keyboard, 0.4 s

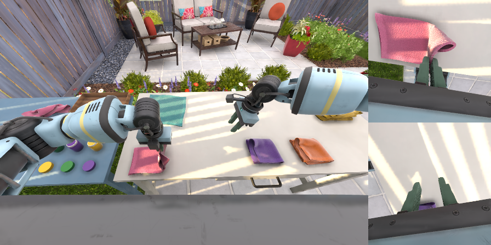R 218 449 340, -21 98 4, -1 -4 100, 36. L -99 465 236, 1 100 1, 100 -1 -1, 5. Base. Head 0 52. Camera 1362, 0 78 62, 100 0 0

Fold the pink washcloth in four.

L> a44 f1 s5 l8 x1
